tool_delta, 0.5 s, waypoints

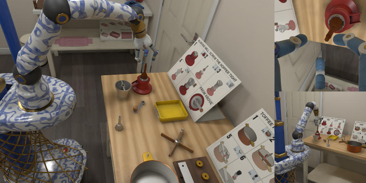R 114 574 897, 34 93 13, -90 28 34, 50, tips 0 -33 146, 29 17 147, -28 16 147. Base. Camera 788, 7 67 74, 99 -11 0

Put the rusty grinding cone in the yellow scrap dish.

R506506513501499500476t500512500i488493500m513493500
